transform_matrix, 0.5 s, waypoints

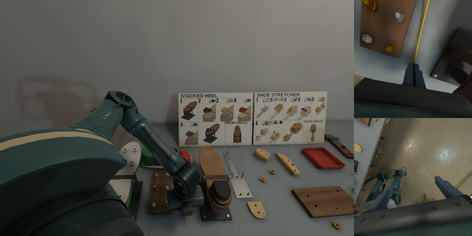R 268 -398 400, 0 0 -100, 0 -100 0, 110. L 273 193 31, 0 0 -100, 79 -61 0, 3. Base. Head 43 34. Camera 94 60 587, 60 56 -56, 68 -73 0
right matrix: 1.000 0.000 0.000 0.268 0.000 -1.000 0.000 -0.398 0.000 0.000 -1.000 0.400; gripper: 0.110
left matrix: 0.610 0.792 -0.001 0.273 0.792 -0.610 0.001 0.193 0.000 -0.001 -1.000 0.031; gripper: 0.003
base: 0.000 0.000 0.000
head: 0.749 0.600

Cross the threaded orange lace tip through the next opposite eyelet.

left matrix: 0.706 0.709 0.003 0.282 0.709 -0.706 0.003 0.151 0.004 0.000 -1.000 0.212; gripper: 0.000
